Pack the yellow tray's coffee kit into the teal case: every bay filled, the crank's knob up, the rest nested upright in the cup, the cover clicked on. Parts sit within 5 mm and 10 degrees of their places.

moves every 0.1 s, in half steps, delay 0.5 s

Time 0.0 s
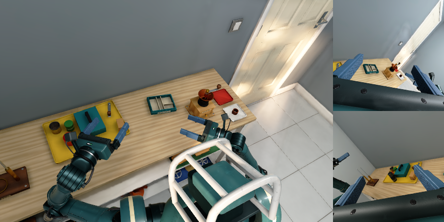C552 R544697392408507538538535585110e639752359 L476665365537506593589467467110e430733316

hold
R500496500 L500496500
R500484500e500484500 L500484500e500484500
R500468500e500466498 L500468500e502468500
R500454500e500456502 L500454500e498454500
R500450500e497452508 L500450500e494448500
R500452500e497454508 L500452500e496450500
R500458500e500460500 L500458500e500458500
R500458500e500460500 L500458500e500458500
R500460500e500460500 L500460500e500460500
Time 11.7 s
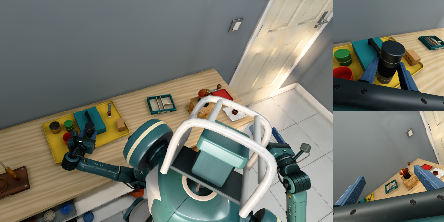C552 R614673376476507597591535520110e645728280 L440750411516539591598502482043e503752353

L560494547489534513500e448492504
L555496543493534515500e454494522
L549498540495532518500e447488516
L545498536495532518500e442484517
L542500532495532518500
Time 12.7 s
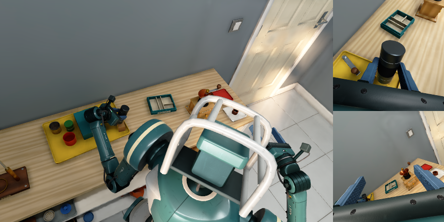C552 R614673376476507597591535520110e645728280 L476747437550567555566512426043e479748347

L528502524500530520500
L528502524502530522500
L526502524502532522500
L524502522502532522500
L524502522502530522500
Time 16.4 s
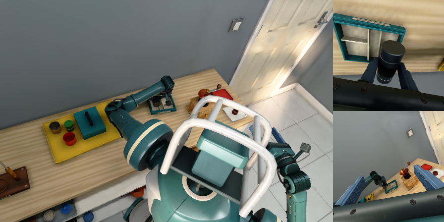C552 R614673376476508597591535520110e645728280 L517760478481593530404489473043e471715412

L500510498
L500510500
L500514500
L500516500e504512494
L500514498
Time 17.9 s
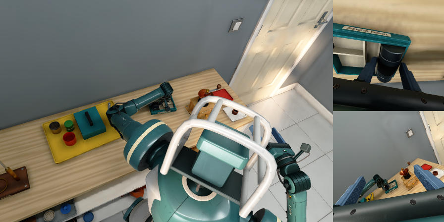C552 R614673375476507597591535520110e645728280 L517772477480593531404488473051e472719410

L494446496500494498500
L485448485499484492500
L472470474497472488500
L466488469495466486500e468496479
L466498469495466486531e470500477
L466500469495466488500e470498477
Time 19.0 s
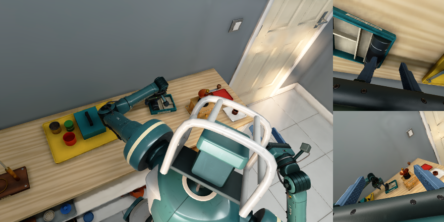C552 R614673376476507597591535520110e645728280 L510762470484596524413498450054e463714407

L468502469495468488500
L466500469495466488500
L466498471497466488500e488524453
L468500471497466486500e492528451
L470500469495466486500e494524453
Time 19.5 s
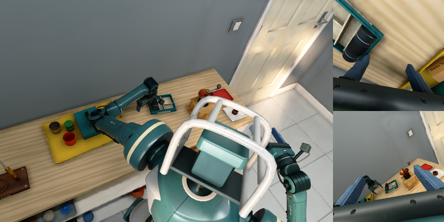C552 R614673375476507597591535520110e645728280 L502761462491598516434506425082e455715399

L468500469495466488500e496522455
L468500471497466488500e498522456
L468500471497468488500
L468500471495468488500e489508457
L468500471495466488500e483498458
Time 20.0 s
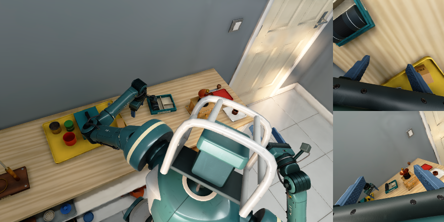C552 R614673376476507597591535520110e645728280 L493761454500599511461510408082e450720387

L468498471497466488500e489502457
L468498471497466486500
L468498473495466486500
L470502473495468488500e497504460
L476512478497474490500e489492463
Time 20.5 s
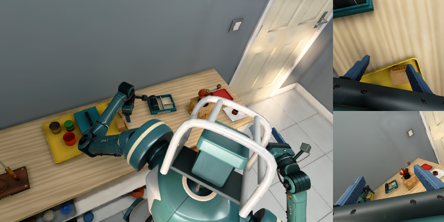C552 R614673375476507597591535520110e645728280 L484761446511599508493509401082e448725374

L483520485499482492500
L491514491498490496500
L496504498
hold
hold
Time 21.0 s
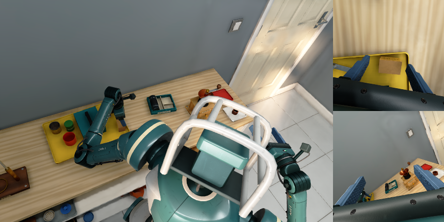C552 R614673376476507597591535520110e645728280 L475761439521597509526504403082e447727362

L500516500500500500492
L500530500500500500490
L500532500
L500526500
L500516500
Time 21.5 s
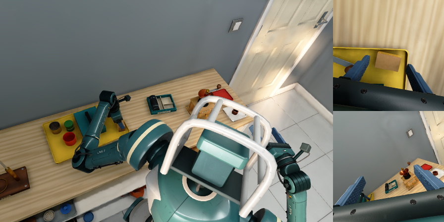C552 R614673376476507597591535520110e645728280 L473764436524597510535501406082e447726358

L500506500
hold
L500500500500500500477
hold
hold
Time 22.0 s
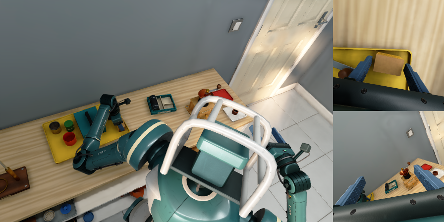C552 R614673376476507597591535520110e645728280 L473771437524597510535501406072e447727357

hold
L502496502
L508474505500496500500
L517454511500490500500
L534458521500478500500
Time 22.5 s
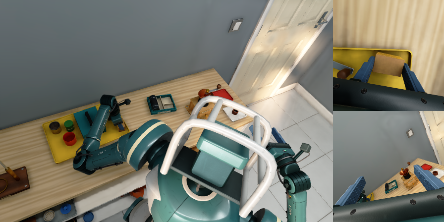C552 R614673376476507597591535520110e645728280 L473771437524597510535501406060e448728356

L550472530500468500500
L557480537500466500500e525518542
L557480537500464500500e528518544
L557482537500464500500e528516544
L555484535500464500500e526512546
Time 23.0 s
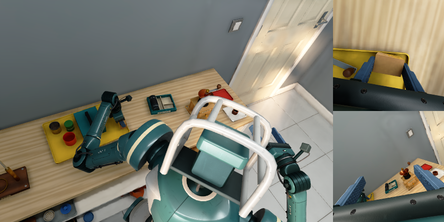C552 R614673375476507597591535520110e645728280 L476764438523597512540501408060e447727358

L555486537502464500500e512496549
L557488535502464500500e510490551
L557490535500464498500e516492553
L555492535500464498500e516486555
L555492535500464498500e517482558
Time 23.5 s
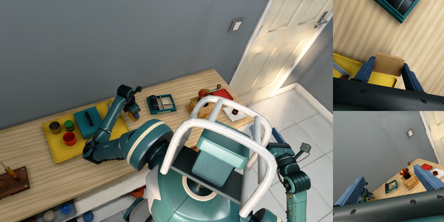C552 R614673375476507597591535520110e645728280 L491759448519597518568501427059e453731370

L555494535500464498500e519478560
L555496535500464500500e525480558
L557496535502464500500e531478559
L557498535502464498500e533476559
L556502533500464498500e542486552
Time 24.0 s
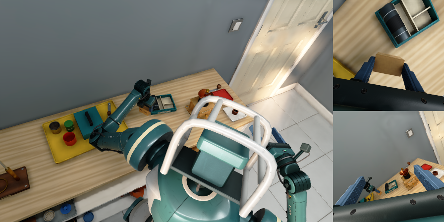C552 R614673376476508597591535520110e645728280 L506756457512597523589500454059e458729384

L556502533500466498500e552490548
L558502533500466498500e554486547
L556504533500464498500e557484545
L554506532502466500500e557484541
L546510526502472500500e550486532
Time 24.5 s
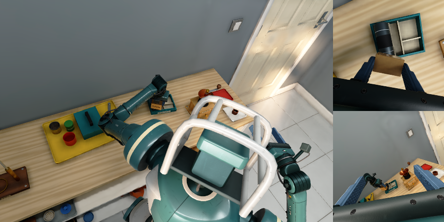C552 R614673375476507597591535520110e645728280 L521755467504597526599500487059e465723401

L535514519500480500500e536490521
L517512509500490498500e519496510
Le504498502
hold
L500500500500500500500
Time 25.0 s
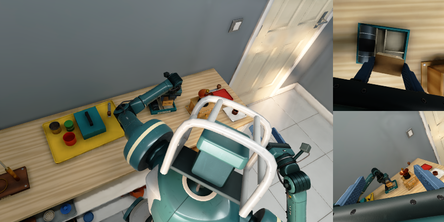C552 R614673376476508597591535520110e645728280 L536757475496597525598499520059e481719413

hold
L500508498500498502500
L498516496
L498520496
L500520498
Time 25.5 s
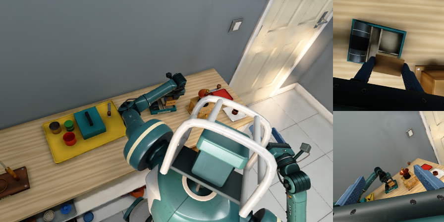C552 R614673375476507597591535520110e645728280 L539759477495597525596498527059e485718416

L500518500
L500514500
L500516500
L500518500
L500520500
